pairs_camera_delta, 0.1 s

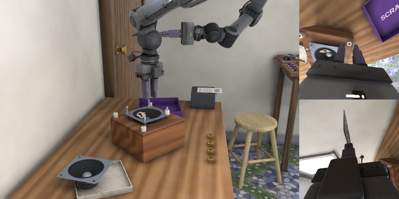R 68 -286 1320, -100 4 -6, 2 94 33, 1. L 2 -16 1137, 1 94 33, 77 -22 60, 26. Base. Camera 508, -2 -94 -33

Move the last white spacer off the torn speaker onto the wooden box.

R: position x=+0 y=+0 z=+0 rotation rx=+0.0 ry=+0.0 rz=+0.1 grip=-1 | L: position x=+14 y=-9 z=-34 rotation rx=+0.0 ry=+0.0 rz=-0.1
